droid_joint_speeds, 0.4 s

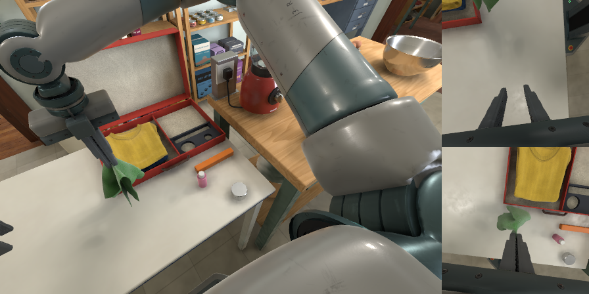R joints 114 12 -106 107 110 -74 89, 506 24 237, 0 -1 -100, 1 -100 1, 2. L joints 110 55 -116 123 96 -77 -25, 494 289 156, -3 0 -100, -100 -1 3, 39. Torso joints 703. Base. Camera 121 -41 624, 54 -36 -76, -55 -83 0

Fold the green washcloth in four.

[-0.04, -0.04, -0.06, 0.19, -0.12, 0.12, 0.23, 0.98, 0.00, 0.00, 0.00, 0.00, 0.00, 0.00, 0.00, 0.70, 0.001, 0.000, 0.000, 0.000]
